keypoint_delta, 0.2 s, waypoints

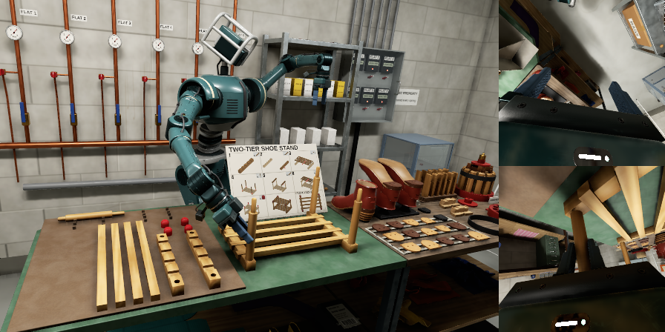R 32 474 888, 70 71 -9, 13 0 99, 24. L 368 161 1764, 0 100 0, 53 0 85, 110. Base. Camera 578, 2 28 96, 100 -7 0

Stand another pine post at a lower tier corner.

R500501500503500523497500477 L500500500 B500500500
